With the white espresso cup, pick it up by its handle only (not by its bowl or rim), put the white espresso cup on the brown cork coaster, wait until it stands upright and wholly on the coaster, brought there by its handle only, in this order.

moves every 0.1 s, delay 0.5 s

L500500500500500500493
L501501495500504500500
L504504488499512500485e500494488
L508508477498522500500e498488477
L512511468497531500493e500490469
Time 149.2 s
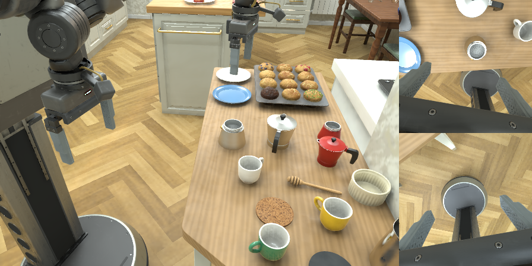C536 R449589366500600500460500408110e433514307 L531583448500600500459500409110e499509500

L515514463497536499500e504498464
L516517462497538499493e506505463
L515519463497538499500
L515520464496538499493
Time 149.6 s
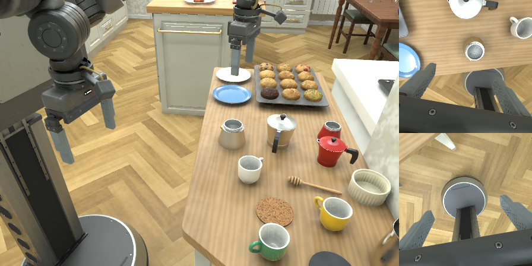C536 R449589366500600500460500408110e433514307 L532585445500600499450499413095e499508498

L514522465496538499500e510522465
L513525466496538499493e510527467
L511529468497538499500e508529466
L510531471497539499492e506529466
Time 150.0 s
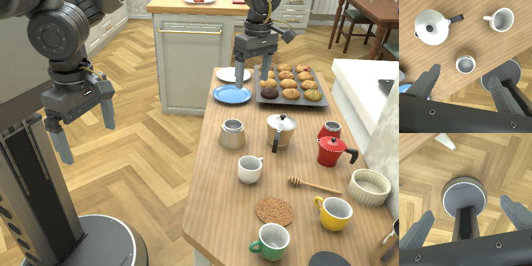C536 R449589366500600500460500408110e433514307 L538590431499600496415497447081e500506484

L508534475497539499500e505532469
L506537479496539499493e504533472
L503538484496537499500e503533477
L500535489497535500500e502530482
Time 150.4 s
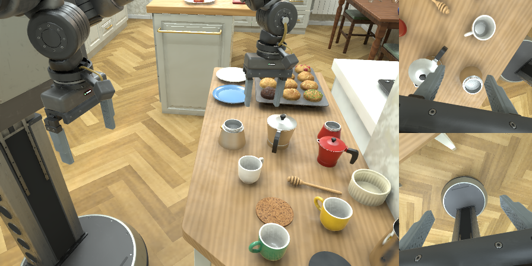C536 R449589366500600500460500408110e433514307 L543598419496600492401496491067e503514470

L499529493498529499500
L499521496498521499500
L499511498499512499500e501509498
L499504500e501508499
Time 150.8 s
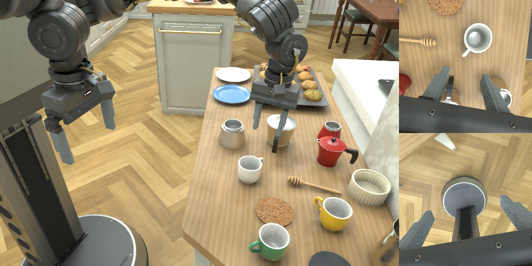C536 R449589366500600500460500408110e433514307 L546613408492599491413497548052e505526457

L500500500500501500500e501502501
Le500499500
hold
hold
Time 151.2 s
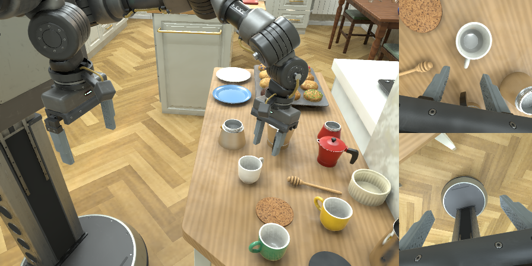C536 R449589366500600500460500408110e433514307 L546624405489599491434499575052e506536451

L498511499500500500490
L497523499500500500480
L496534498
L497534497500500500473
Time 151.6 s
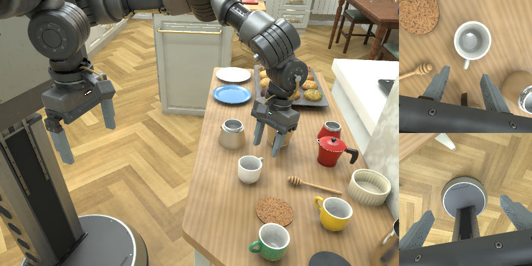C536 R449589366500600500460500408110e433514307 L546625405489599491437500578052e506537450

L497528497
L497518498
L498508499
L499503500
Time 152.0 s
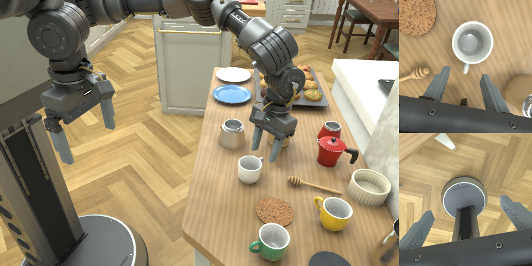C536 R449589366500600500460500408110e433514307 L545630405489599492437500578044e506540450

hold
L500500500500500500476
hold
hold
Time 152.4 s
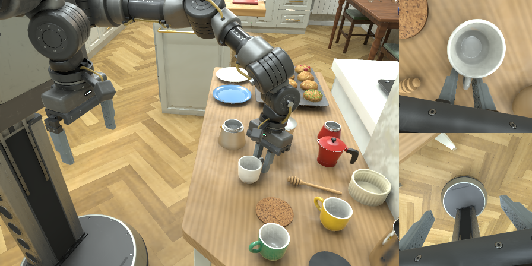C536 R449589366500600500460500408110e433514307 L544640404489599492437499578024e506547448

hold
hold
hold
hold
hold
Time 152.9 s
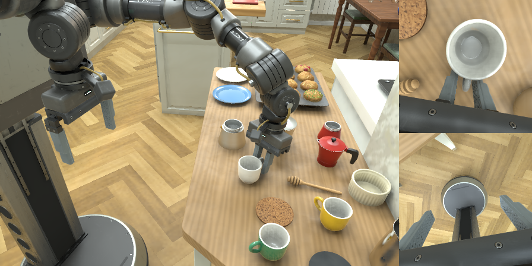C536 R449589366500600500460500408110e433514307 L544641404489599492437500578023e506548448

L499492501500495500500
L498484502500489500500
L497474502499482500500
L495469500500477500500
L497469492500474500500
L500474483500474501500
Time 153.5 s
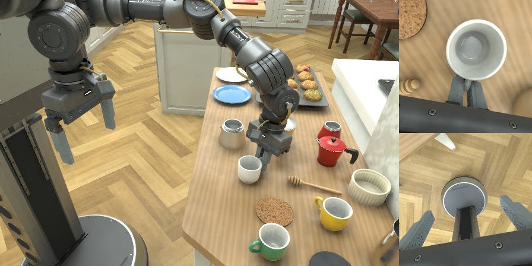C536 R449589366500600500460500408110e433514307 L544641404489599492437500578008e506548448

L502483476500473501500
L504489471500473500500
L504496469500474500500
L504499468500474500500
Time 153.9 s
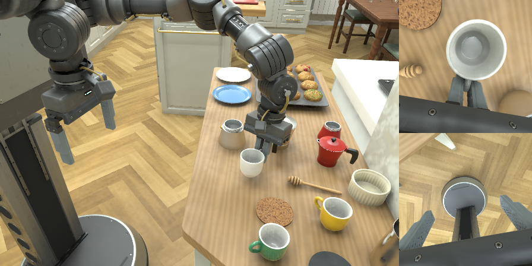C536 R449589366500600500460500408110e433514307 L543632404492599489422500562008e508543455

L503503467500475500500
L504506468500477500500
L503509476500482499500
L501509485500488499500
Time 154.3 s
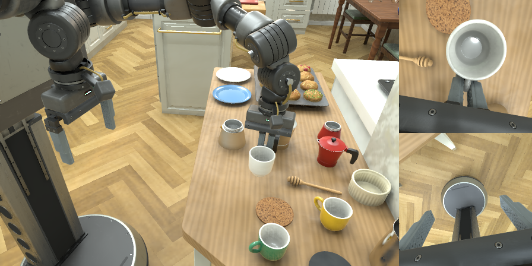C536 R449589366500600500460500408110e433514307 L543625398495599487406499534008e506541450

L501506495
L501502499499498500500
hold
hold
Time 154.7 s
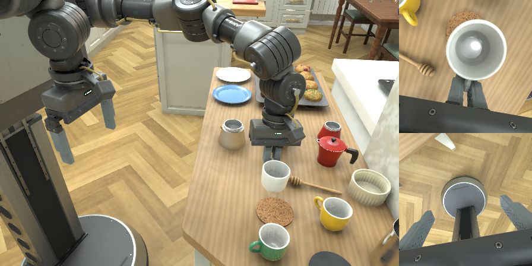C536 R449589366500600500460500408110e433514307 L545625383499599486400499495008e499546433

hold
L500508500
L500517501
L500524501
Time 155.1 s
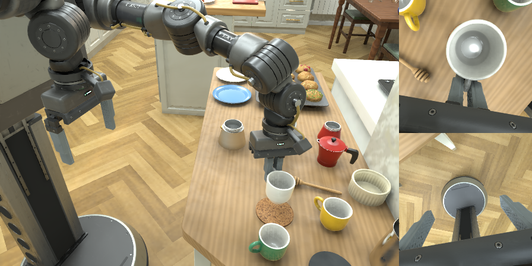C536 R449589366500600500460500408110e433514307 L546628380502599487401499484008e496550427

L501522500
L501518500
L501512500
L500507500
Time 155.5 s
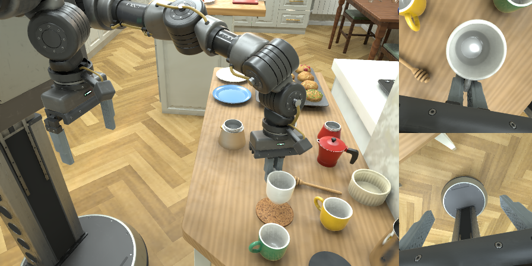C536 R449589366500600500460500408110e433514307 L546629379502599486401499484008e496550427

L500504500
L500502500
hold
hold
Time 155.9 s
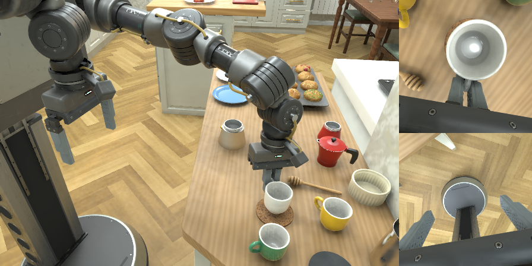C536 R449589366500600500460500408110e433514307 L546638380501599486401499484008e495557425

L500501500501500500520
hold
hold
hold
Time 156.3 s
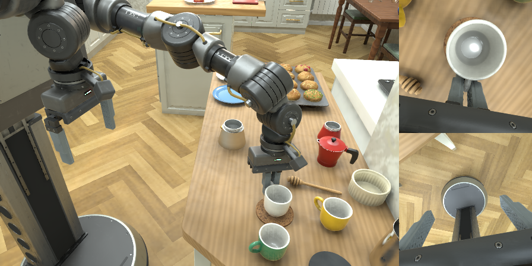C536 R449589366500600500460500408110e433514307 L546640380502599486401499484008e494558425

L499495502500500500522e506492509
L499487505e512485514
L499475509500500500538e517476524
L498465514e519471531
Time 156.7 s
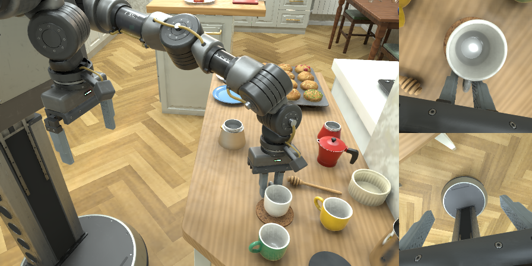C536 R449589366500600500460500408110e433514307 L546640380502599487401500484028e494559424

L498457518500500500540e521464538
L497455520499500500532e516463538
L496462520e512465535
L496472517e507473525
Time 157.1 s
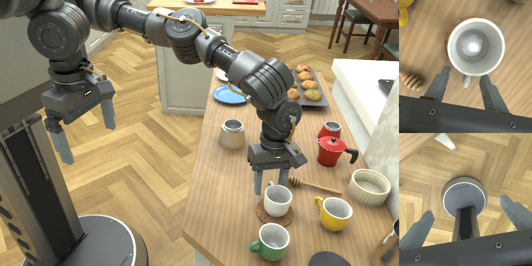C536 R449589366500600500460500408110e433514307 L546637381502599487401500484056e496556427

L497483511
L499493505
L500498501
hold
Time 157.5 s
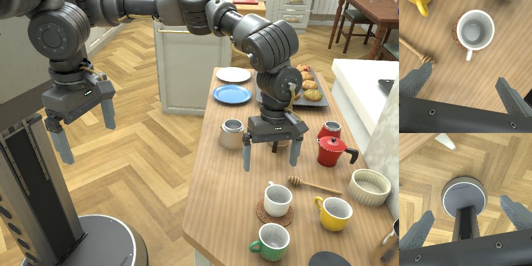C536 R449589366500600500460500408110e433514307 L545621387502599486401500484110e503543441

hold
hold
hold
hold
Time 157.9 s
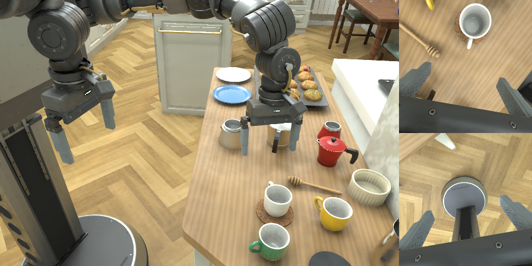C536 R449589366500600500460500408110e433514307 L544614391502599486401500484110e505535449

hold
hold
hold
hold
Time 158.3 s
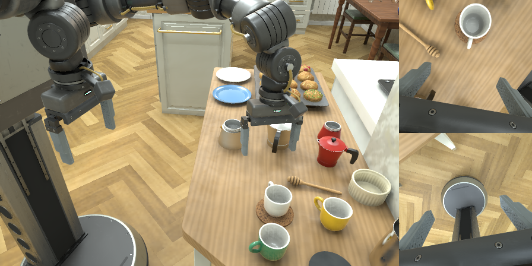C536 R449589366500600500460500408110e433514307 L544614391502599486401500484110e505535448

hold
hold
hold
hold
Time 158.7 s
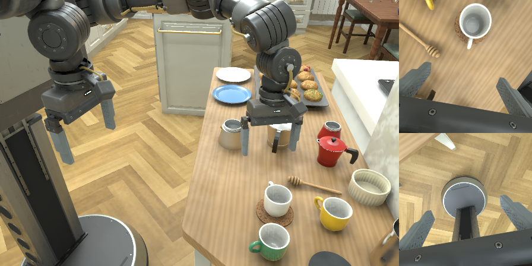C536 R449589366500600500460500408110e433514307 L544615391502599486401500484110e505535448

hold
hold
hold
hold
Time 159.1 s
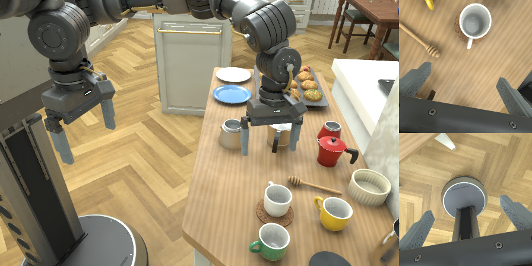C536 R449589366500600500460500408110e433514307 L544615391502599486401500484110e505535448

hold
hold
hold
hold
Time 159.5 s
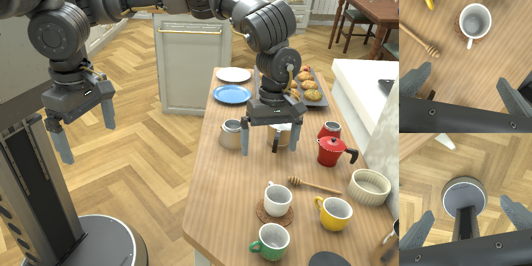C536 R449589366500600500460500408110e433514307 L544615391502599486401500484110e505535448

done
